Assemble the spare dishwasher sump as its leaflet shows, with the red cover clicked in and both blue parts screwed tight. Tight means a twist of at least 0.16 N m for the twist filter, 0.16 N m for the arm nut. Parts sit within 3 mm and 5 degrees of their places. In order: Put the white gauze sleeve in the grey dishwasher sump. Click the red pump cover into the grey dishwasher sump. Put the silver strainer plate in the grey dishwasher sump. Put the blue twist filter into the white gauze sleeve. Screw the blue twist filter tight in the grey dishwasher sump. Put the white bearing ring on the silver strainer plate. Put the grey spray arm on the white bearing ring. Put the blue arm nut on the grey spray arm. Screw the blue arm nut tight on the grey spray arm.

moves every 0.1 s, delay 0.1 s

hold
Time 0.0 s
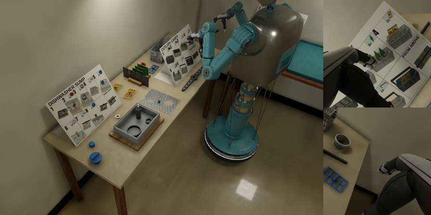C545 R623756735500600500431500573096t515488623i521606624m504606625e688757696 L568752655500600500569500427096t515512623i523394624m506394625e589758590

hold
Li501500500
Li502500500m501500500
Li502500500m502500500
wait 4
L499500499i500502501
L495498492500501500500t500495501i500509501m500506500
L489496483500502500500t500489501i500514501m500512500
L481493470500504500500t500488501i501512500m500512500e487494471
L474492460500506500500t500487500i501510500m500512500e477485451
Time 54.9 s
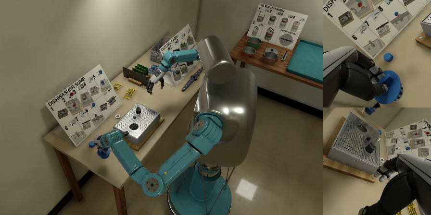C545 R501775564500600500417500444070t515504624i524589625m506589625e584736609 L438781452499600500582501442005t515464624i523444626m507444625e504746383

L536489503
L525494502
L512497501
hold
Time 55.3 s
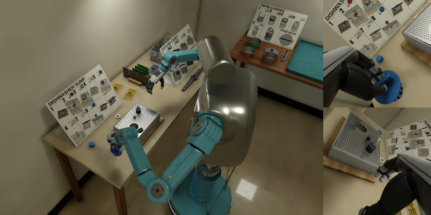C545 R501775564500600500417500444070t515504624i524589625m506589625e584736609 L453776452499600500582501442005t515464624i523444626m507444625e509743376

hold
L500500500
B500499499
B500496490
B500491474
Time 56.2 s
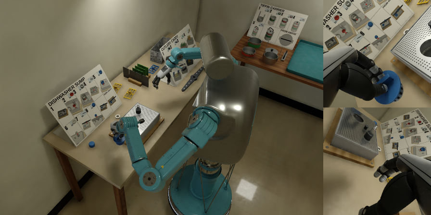C545 R514775579500600501411500454070t515504624i524589625m506589625e601736614 L454775474500600501574500433005t515464624i523444626m507444625e499743391

B500483449
B500488463
B500494481
hold
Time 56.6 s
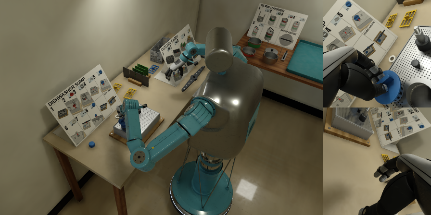C545 R533776597500600500405500468070t515504624i524589625m506589625e625736618 L458775502500600500563500422005t515464624i523444626m507444625e489743413

hold
hold
hold
L501500500500499500500
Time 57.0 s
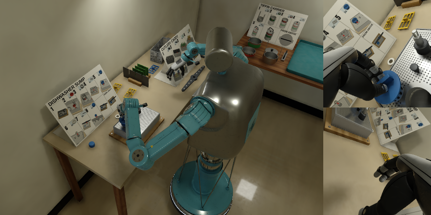C545 R534775597500600500405500469070t515504624i524589625m506589625e626736617 L458775503500600500562500422005t515464624i523444626m507444625e488743414

L507498498500495500500
L514497496500489500500
L522495494500483500500
L527494493499480500500
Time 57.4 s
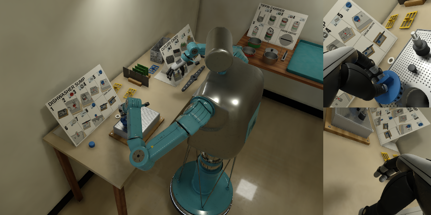C545 R534775597500600500405500469070t515504624i524589625m506589625e626736617 L461775502500600500568500427005t515464624i523444626m507444625e489743414

L524494493499482500500
L517496495500486500500
L509498497500493500500
hold
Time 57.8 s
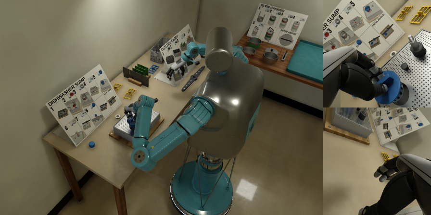C545 R534775597500600500405500469070t515504624i524589625m506589625e626736618 L470772499500600500584500446005t515464624i523444626m507444625e490746415

hold
hold
L499506500501502501500
L499511500502503502500
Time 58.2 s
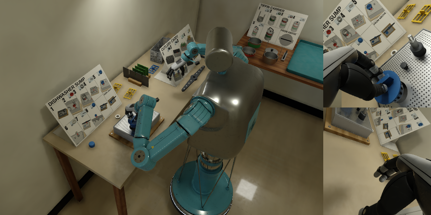C545 R534775597500600500405500469070t515504624i524589625m506589625e626736618 L471773499500600500585500447005t515464624i523444626m507444625e490747416

L500513499
L500512500
L500513500500501500500
L500514500
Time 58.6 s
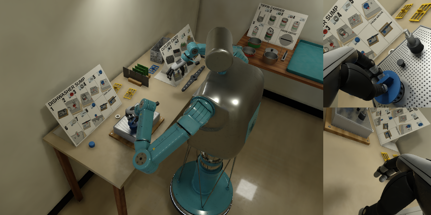C545 R534775597500600500405500469070t515504624i524589625m506589625e626736618 L470778499498600502584502445005t515464624i523444626m507444625e492748413

L500514500
L501513500
L500510500
L500507500
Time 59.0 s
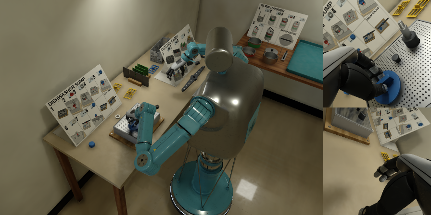C545 R534775597500600500405500469070t515504624i524589625m506589625e626736618 L471784499498600502583502445005t515464624i523444626m507444625e494749412

L500504500
hold
L501501500
hold
L501501501500502500500t502480492i498511495m498511494
L501501501500512500500t504472487i497515493m498515492
